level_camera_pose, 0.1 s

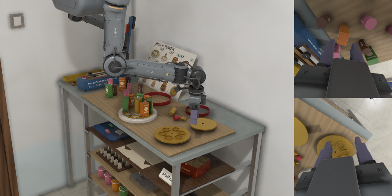R 222 777 1647, 0 100 0, -23 0 -97, 57. L -150 799 2380, 0 100 0, -3 0 -100, 40. Base. Camera 935, 0 38 92, 100 -1 0
R555694662500600500477500403057 L463700845500600500497500400040 B500500500

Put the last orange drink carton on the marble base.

L462701845500600500496500400040
